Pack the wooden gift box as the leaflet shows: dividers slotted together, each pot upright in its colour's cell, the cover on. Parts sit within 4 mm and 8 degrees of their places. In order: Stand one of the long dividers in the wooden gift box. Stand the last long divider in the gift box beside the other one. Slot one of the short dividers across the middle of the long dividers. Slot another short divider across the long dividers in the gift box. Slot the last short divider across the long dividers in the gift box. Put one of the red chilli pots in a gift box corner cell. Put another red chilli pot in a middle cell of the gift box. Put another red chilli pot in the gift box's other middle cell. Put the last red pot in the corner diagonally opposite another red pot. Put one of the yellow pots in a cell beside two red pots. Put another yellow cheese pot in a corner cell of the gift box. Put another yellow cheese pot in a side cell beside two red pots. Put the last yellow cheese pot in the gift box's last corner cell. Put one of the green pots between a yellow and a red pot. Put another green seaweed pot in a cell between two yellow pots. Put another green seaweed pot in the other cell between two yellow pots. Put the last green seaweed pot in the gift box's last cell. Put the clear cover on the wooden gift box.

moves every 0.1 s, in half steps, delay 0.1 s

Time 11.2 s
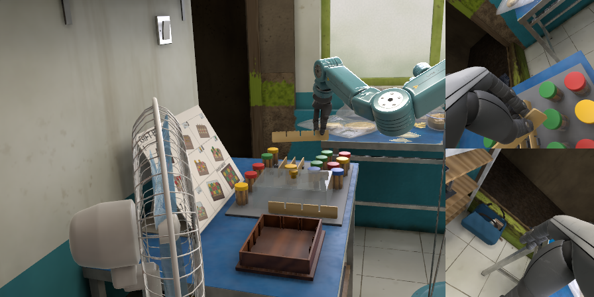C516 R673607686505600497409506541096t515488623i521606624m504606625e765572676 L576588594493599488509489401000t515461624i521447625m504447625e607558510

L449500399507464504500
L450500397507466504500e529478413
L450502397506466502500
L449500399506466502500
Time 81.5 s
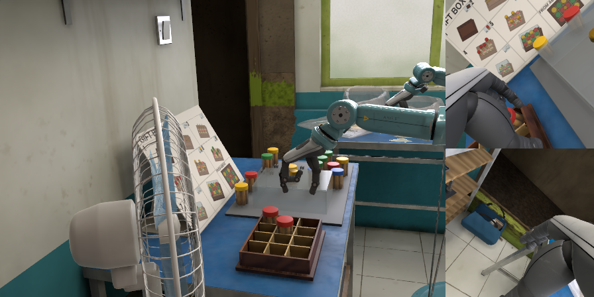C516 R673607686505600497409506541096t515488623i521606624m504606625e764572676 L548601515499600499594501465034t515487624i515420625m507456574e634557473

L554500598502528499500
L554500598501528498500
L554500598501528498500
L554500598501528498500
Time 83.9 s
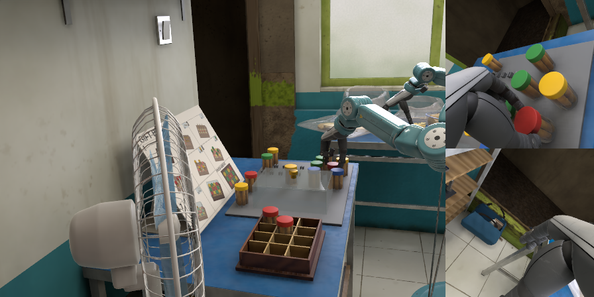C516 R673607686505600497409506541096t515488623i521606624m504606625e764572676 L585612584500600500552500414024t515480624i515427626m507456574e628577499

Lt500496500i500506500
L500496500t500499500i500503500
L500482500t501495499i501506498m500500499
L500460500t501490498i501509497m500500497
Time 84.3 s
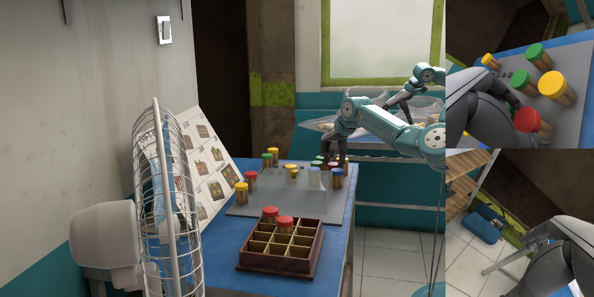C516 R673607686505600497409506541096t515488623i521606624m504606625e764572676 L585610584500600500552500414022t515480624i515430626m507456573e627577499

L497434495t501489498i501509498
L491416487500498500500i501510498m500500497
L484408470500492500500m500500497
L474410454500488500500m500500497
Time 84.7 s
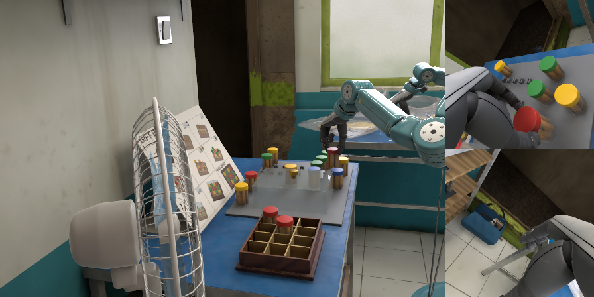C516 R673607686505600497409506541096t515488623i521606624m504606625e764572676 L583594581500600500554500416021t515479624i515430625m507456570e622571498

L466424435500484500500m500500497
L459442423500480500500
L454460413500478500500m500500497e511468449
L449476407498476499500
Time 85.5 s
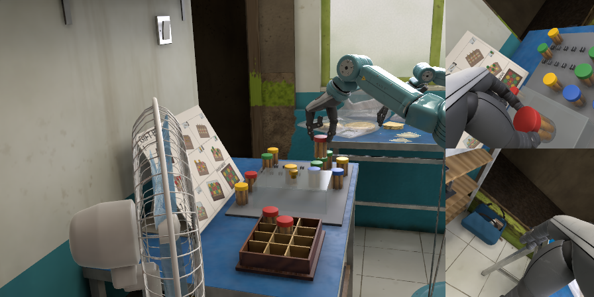C516 R673607686505600497409506541096t515488623i521606624m504606625e765572676 L566579547500600500576500435021t515479624i515430625m507456564e626558480

L448500404500474500500
L448500403498476499500
L448500403498476501500e514488483
L448500403499474502500
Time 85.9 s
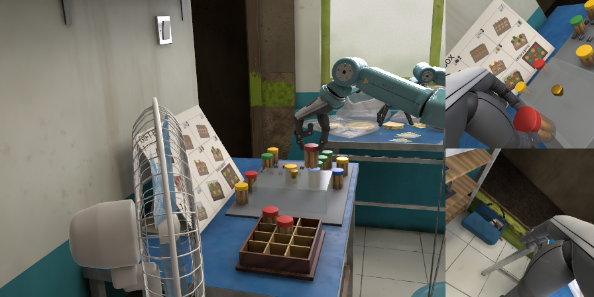C516 R673607686505600497409506541096t515488623i521606624m504606625e765572676 L553579523500600500587500451021t515479624i515430625m507455563e631552472

L448500403500474500500
L448500403498476499500
L448502404498476501500
L448504404498474501500
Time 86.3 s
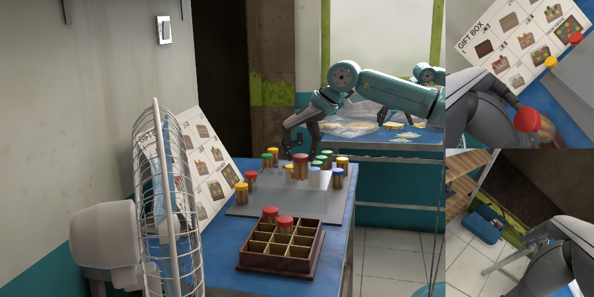C516 R673607686505600497409506541096t515488623i521606624m504606625e765572676 L543580503500600500595500468021t515479624i515430625m507455563e631550471

L448510404499474502500
L449520407499476502500
L454536413498478499500
L460548425498480499500
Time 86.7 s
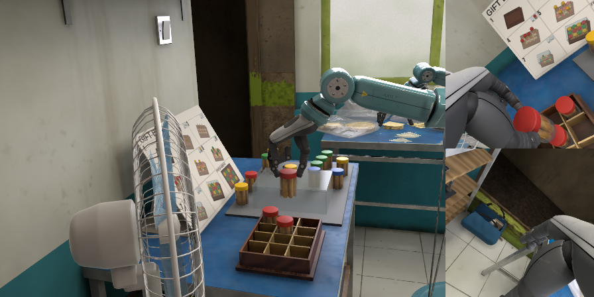C516 R673607686505600497409506541096t515488623i521606624m504606625e765572676 L533584483500600501599500485021t515479624i515430625m507455563e626549474

L473552452498488501500
L486548477498494501500
L494528494
L498510499
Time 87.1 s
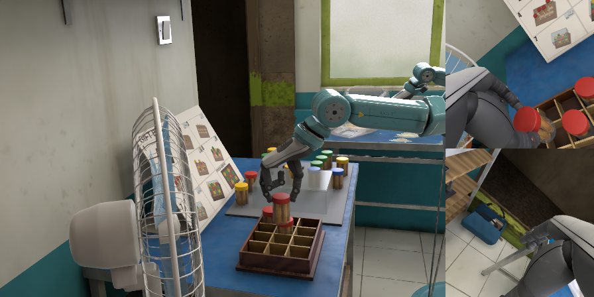C516 R673607686505600497409506541096t515488623i521606624m504606625e764572676 L529593476501600500600499491021t515479624i515430625m507455563e624551478

hold
hold
hold
L499520502
L498540501
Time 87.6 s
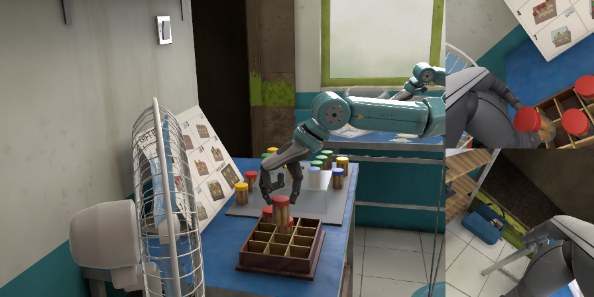C516 R673607686505600497409506541096t515488623i521606624m504606625e764572676 L529594476500600500600500492021t515479624i515430625m507455563e624552478

L498550501502500499500
L500548500
L500548500
L500548500
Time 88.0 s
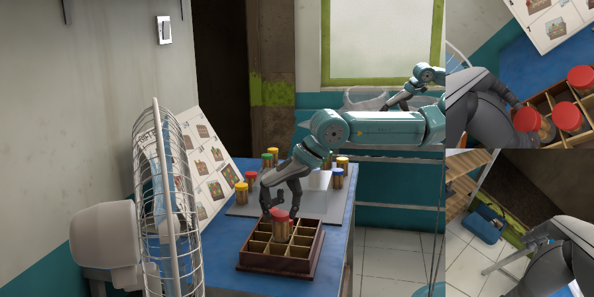C516 R673607686505600497409506541096t515488623i521606624m504606625e764572676 L529604476501600501600499491021t515479624i515430625m507455563e623554480

L500538500
L500528500
L500514500
Lt499490498
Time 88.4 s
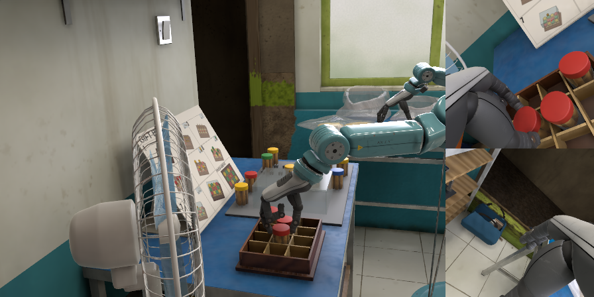C516 R673607686505600497409506541096t515488623i521606624m504606625e764572676 L529611476501600501600499492021t515479624i515430625m507455563e622557483

hold
hold
Lt501495499i501505499
Lt501500500i500501500
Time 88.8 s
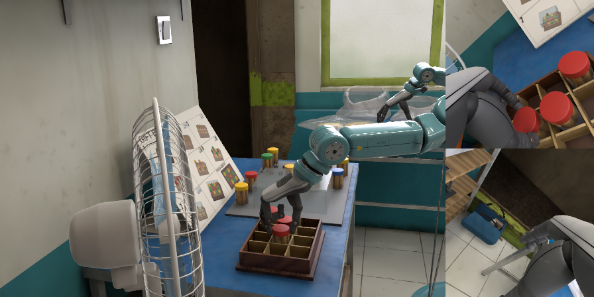C516 R673607686505600497409506541096t515488623i521606624m504606625e764572676 L529611476501600501600499492021t514479624i515430625m507455563e622557483

L500498500t501501500i500499500
Lt501502500i500498500
Lt500502500i500498500
L500496500t500499500i500501500
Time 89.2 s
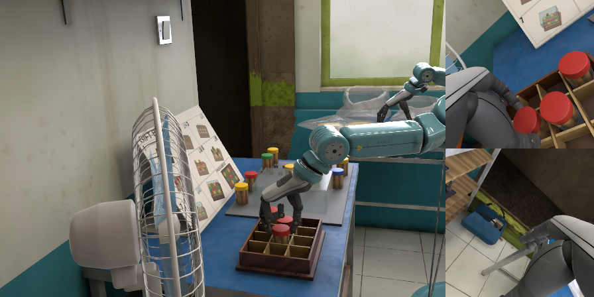C516 R673607686505600497409506541096t515488623i521606624m504606625e764572676 L529611476501600501600499492025t515481624i515428625m507455563e622557483

L499482504t500505500i500494500m500500502
L498466512500498500500i500493500m500501505
L497460545500492500500t500505500i500493500m500502507
L493466577500488500500i500496500m500501507
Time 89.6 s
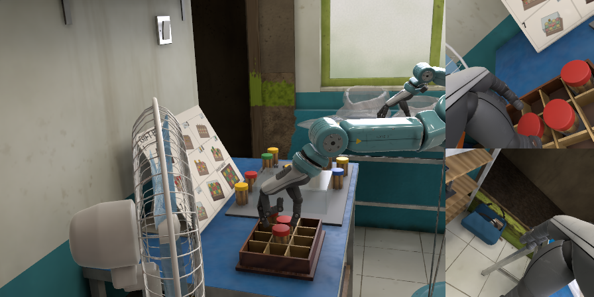C516 R673607686505600497409506541096t515488623i521606624m504606625e764572676 L528605480501600501600499494031t515486624i515422625m507456567e623556482

L492478600500486500500m499500506
L490486608500484500500
L489492612500484500500
L489496612500484500500m500500501
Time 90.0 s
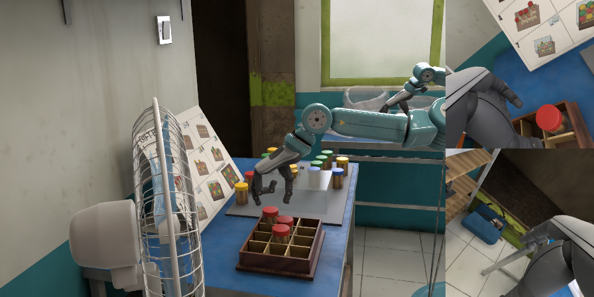C516 R673607686505600498409506541096t515488623i521606624m504606625e764572676 L526602502501600500600499505033t515486624i515420625m506456573e620560488

L489498612500484500500
L489500612499484502500
L489500612499484502500
L491500612500484500500
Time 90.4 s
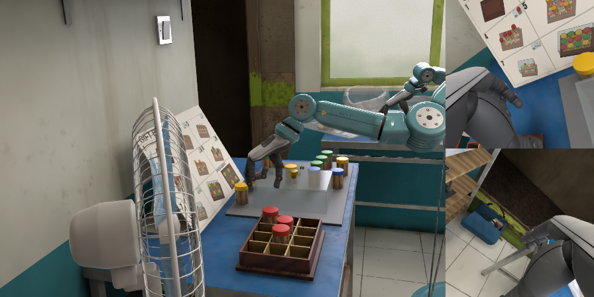C516 R673607686505600498409506541096t515488623i521606624m504606625e764572676 L523601526500600500599500517033t515487624i515420625m506457574e614564502

L491500612500486500500
L489500612500486500500
L489500610500484500500
L489502610500484500500
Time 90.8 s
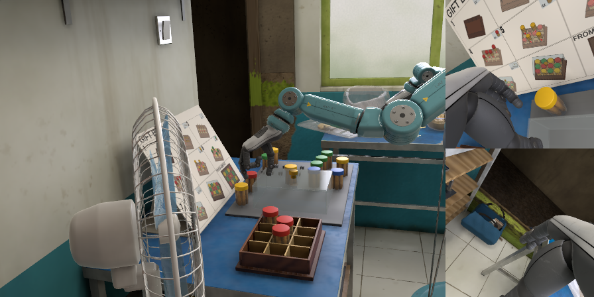C516 R673607686505600498409506541096t515488623i521606624m504606625e764572676 L521601549500600500596499528033t515487624i515420625m506456574e608564522

L490506608499484502500
L492508602499486502500
L494510582499488502500
L495512557500492500500
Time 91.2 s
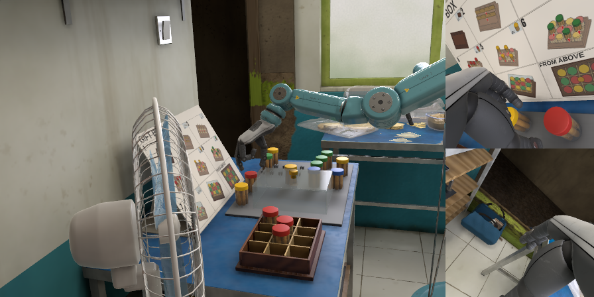C516 R673607686505600498409506541096t515488623i521606624m504606625e764572676 L519603568500600500593500537033t515487624i515420625m506456574e605559538

L496510526
L498504508
hold
hold
L502518501t500497500i500503500
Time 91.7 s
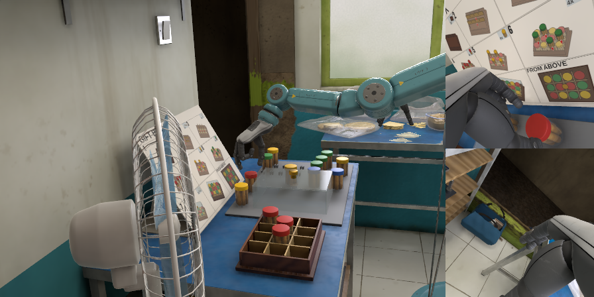C516 R673607686505600498409506541096t515488623i521606624m504606625e764572676 L518604574500600500592500540033t515487624i515420625m506456574e604554547

L502534501t500495500i500505500
L502538501
L500530500t500496500i500505500
L500518500t500496500i500505500
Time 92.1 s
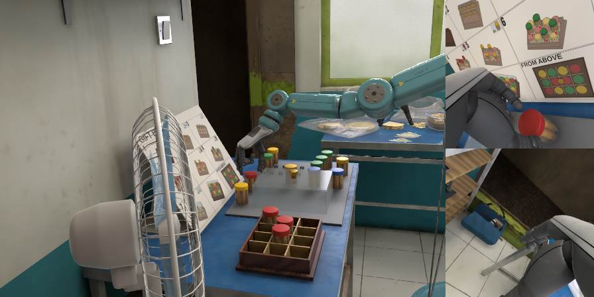C516 R673607686505600497409506541096t515488623i521606624m504606625e764572676 L518610574500600500592500540028t515483624i515424625m506457574e605555548

Li500505500
Lt500497500i500505500
L500496500t500496500i500502500
L500480500t500498500i500502500
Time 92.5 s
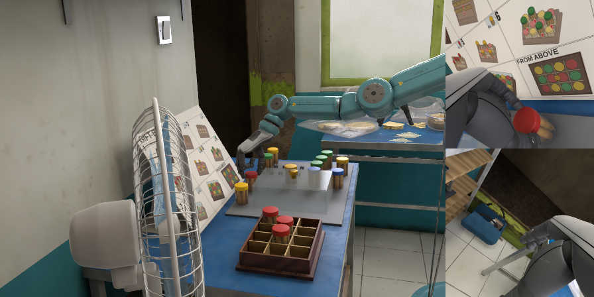C516 R673607686505600497409506541096t515488623i521606624m504606625e764572676 L518612574500600500592500540022t515480624i515428626m506457574e605555548

L501458498t501494499i501506499m500500499
L500432492t501491498i501511497m500500497
L503414484
L504406466t501489498i501511498m500500497e490496451
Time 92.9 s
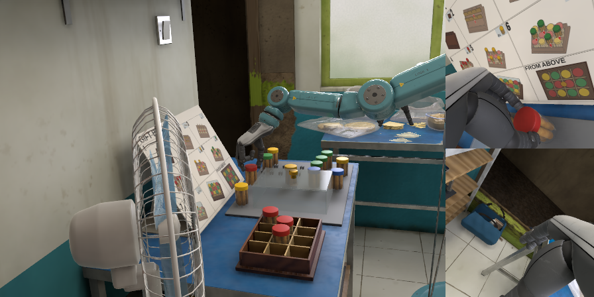C516 R673607686505600497409506541096t515488623i521606624m504606625e764572676 L518604573500600500592500540021t515479624i516429625m506457573e605555546

L508410446m500500497
L511426422500498500500m500500497
L514444406m500500497
L515464396
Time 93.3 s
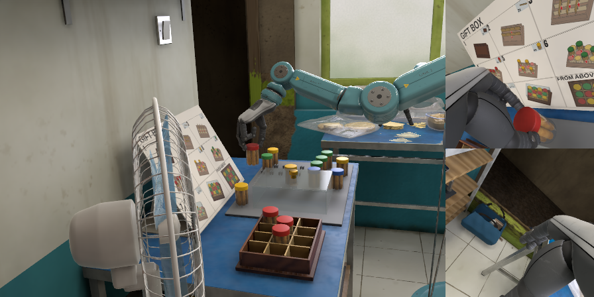C516 R673607686505600497409506541096t515488623i521606624m504606625e765572676 L520584560499600500591501540020t515479624i516430625m506456568e603556529

L515478390m500500497
L516488388
L516496388m500500497
L516500388
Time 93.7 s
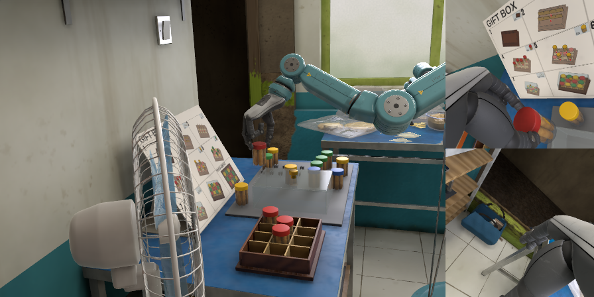C516 R673607686505600497409506541096t515488623i521606624m504606625e765572676 L524579537499600500592501540020t515479624i515430625m506456565e607559512

L515500390501498498500e527498418
L515500390t500489498m500499499
L516500388
L518500388
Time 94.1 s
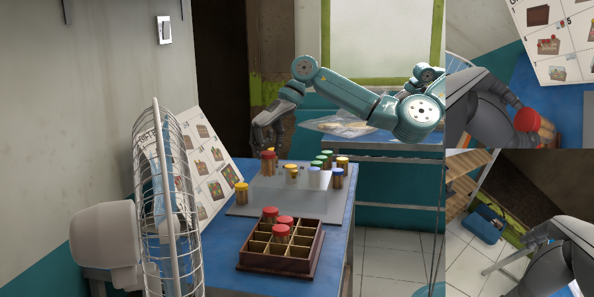C516 R673607686505600497409506541096t515488623i521606624m504606625e765572676 L527579516500600500591500541020t515479624i515430625m506456563e612559499

L518500388498498499500
L516502388
L515504390
L515510390500498500500
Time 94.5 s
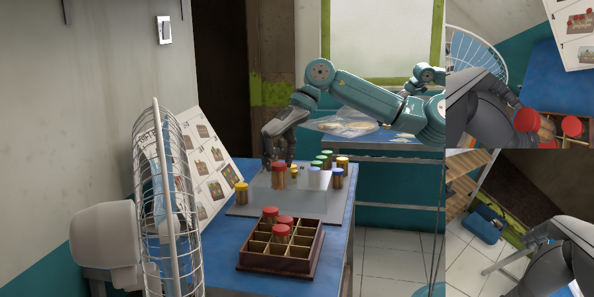C516 R673607686505600497409506541096t515488623i521606624m504606625e765572676 L531580489500600500591500542021t515478624i515430625m506455563e622556483

L514518391
L515534398
L512548412
L509552442
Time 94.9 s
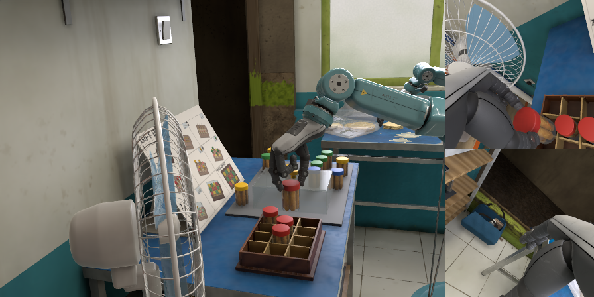C516 R673607686505600497409506541096t515488623i521606624m504606625e765572676 L535585467500600500591500542021t515478624i515430625m506455563e628555476

L505546470
L501530490
L501512498
hold
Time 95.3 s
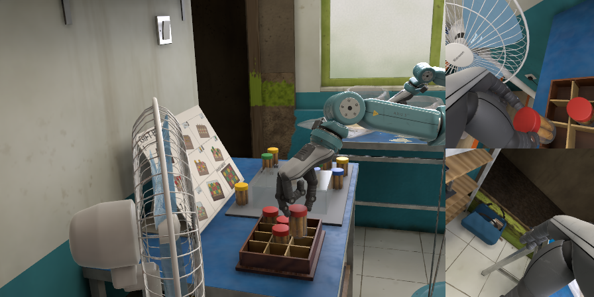C516 R673607686505600497409506541096t515488623i521606624m504606625e764572676 L536593461500600500591500542021t515478624i515430625m506455563e629557476

hold
L500518500
L498538499499500502500t502489498
L498548501
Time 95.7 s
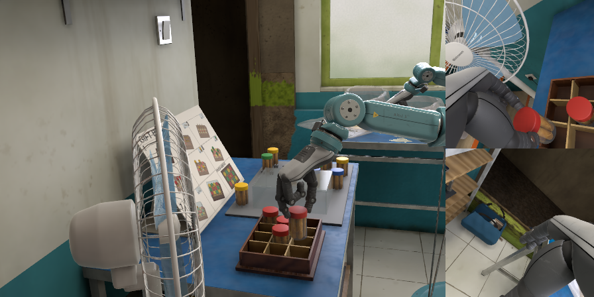C516 R673607686505600497409506541096t515488623i521606624m504606625e764572676 L536596461500600500591500542021t515478624i515430625m506455563e630559477

L499548502
L500550500
L500548500
L500538500
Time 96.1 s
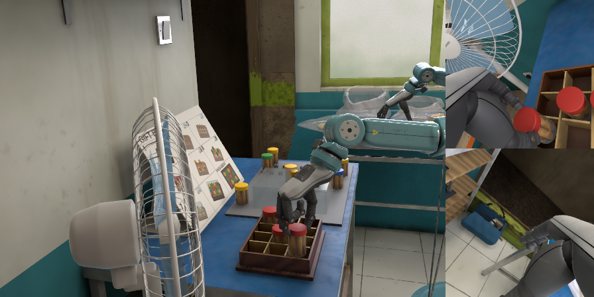C516 R673607686505600497409506541096t515488623i521606624m504606625e764572676 L536606461499600500591501542021t515478624i515430625m506455563e630562479

L500526500
L500514500
hold
hold
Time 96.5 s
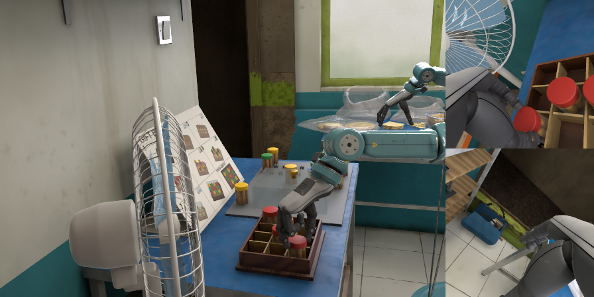C516 R673607686505600497409506541096t515488623i521606624m504606625e764572676 L535611461499600500591501542021t516478624i515430625m506455563e630563480

Lt500495499i500505499
L500500500t499500500i500501500
Lt500501500i500499500
Lt500502500i500498500
Lt500502500i500498500
L500496500t500499500i500501500
L502480501t500505500i500494500m500500501
L502460507t500506500i500492500m500501505
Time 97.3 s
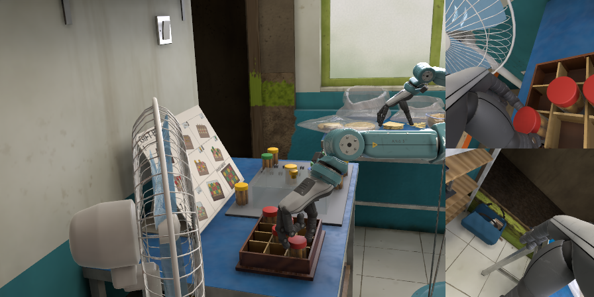C516 R673607686505600497409506541096t515488623i521606624m504606625e764572676 L536610461499600500591501542024t515481624i515428626m506455563e630563480

L504444528i500493500m500500506
L506438554500502500500m500500506
L511448581500504500500m500500506
L514464598501504498500m500501505
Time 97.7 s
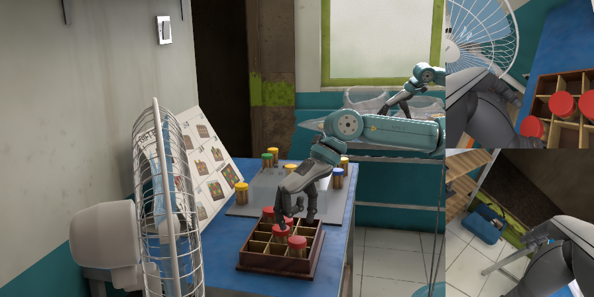C516 R673607686505600497409506541096t515488623i521606624m504606625e764572676 L536599469499600499591502542033t515486624i515420626m506456569e632562478

L515480607501504498500
L515488609m500500502
L515496609502504499500
L515498609502506499500
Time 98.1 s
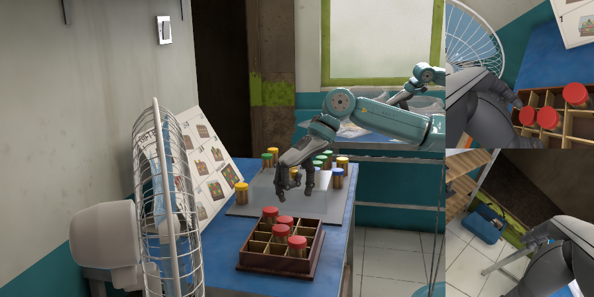C516 R673607686505600498409506541096t515488623i521606624m504606625e764572676 L539594492499600499592501540033t515487624i515420626m506457574e630567483

L515500609500506500500
L515500609500504500500
L515500609500504500500e478514545
L515500609501504498500
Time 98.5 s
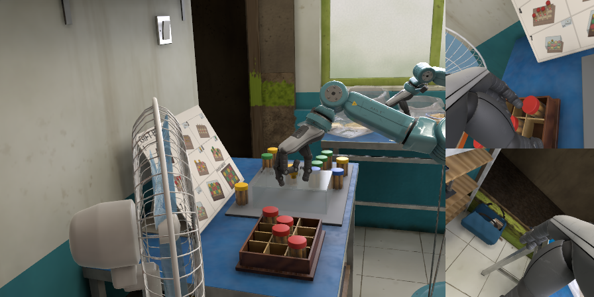C516 R673607686505600498409506541096t515488623i521606624m504606625e764572676 L542594515499600499593501536033t515487624i515420626m506456574e626571492

L515500607501504498500
L515500609502506501500
L515500609
L515500609500504500500
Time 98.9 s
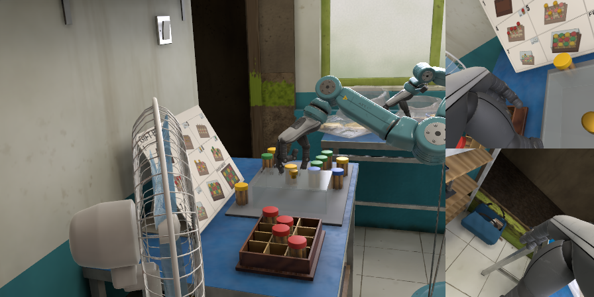C516 R673607686505600498409506541096t515488623i521606624m504606625e764572676 L545594538499600500594501533033t515487624i515420626m506456574e621574505

L513502609501504498500
L513504609501504498500
L515506607500504500500
L515512607500504500500
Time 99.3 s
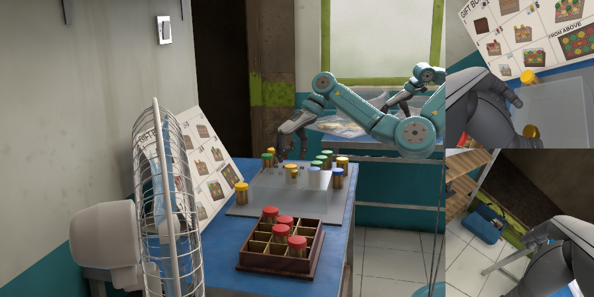C516 R673607686505600498409506541096t515488623i521606624m504606625e764572676 L548595561500600500595500531033t515487624i515420626m506456574e618575522

L514522603500504500500e496500568
L514532592502504501500e501500559
L510538564502504501500
L506538535
